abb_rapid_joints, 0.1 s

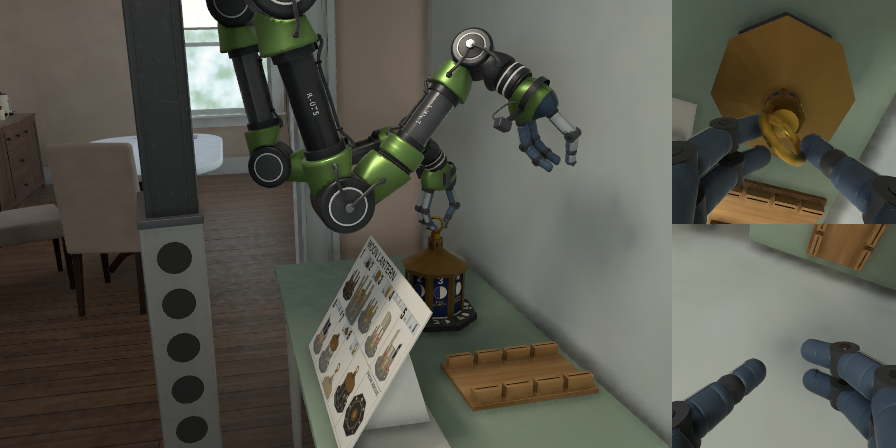R joints 4 9 133 -42 -93 -121, 541 -343 480, 48 -13 -87, -20 95 -25, 24, tips 0 -21 145, 12 20 147, -12 20 147. L joints -23 3 104 -19 -72 -151, 519 72 250, 0 0 -100, 99 10 0, 21, tips 0 20 146, 12 -20 148, -12 -16 147. Torso joints 816. Base. Camera -138 -1228 682, 28 92 -29, 95 -30 -2
T_ROB_R: MoveAbsJ [4.3,8.8,132.6,-42.2,-93.1,-121.1], vmax, fine, tool0;
T_ROB_R: g_MoveTo 23.7;
T_ROB_R: Set_thumb [0.0,-21.0,145.0];
T_ROB_R: Set_index [11.5,19.9,146.5];
T_ROB_R: Set_middle [-11.5,19.8,146.5];
T_ROB_L: MoveAbsJ [-23.1,3.4,104.4,-19.1,-72.3,-151.1], vmax, fine, tool0;
T_ROB_L: g_MoveTo 20.6;
T_ROB_L: Set_thumb [0.0,19.8,145.9];
T_ROB_L: Set_index [11.5,-20.1,147.6];
T_ROB_L: Set_middle [-11.5,-15.7,146.7];
Set_torso [815.8];
Set_base [0.0,0.0,0.0];

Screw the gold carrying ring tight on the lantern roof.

T_ROB_R: Set_thumb [0.0,-21.5,144.9];
T_ROB_R: Set_index [11.5,19.6,146.4];
T_ROB_R: Set_middle [-11.5,20.0,146.5];
T_ROB_L: MoveAbsJ [-23.1,3.3,104.4,-19.0,-72.2,-151.4], vmax, fine, tool0;
T_ROB_L: g_MoveTo 5.3;
T_ROB_L: Set_thumb [0.0,12.8,142.4];
T_ROB_L: Set_index [11.5,-10.0,143.1];
T_ROB_L: Set_middle [-11.5,-20.7,146.8];
Set_base [0.1,-0.2,0.0];
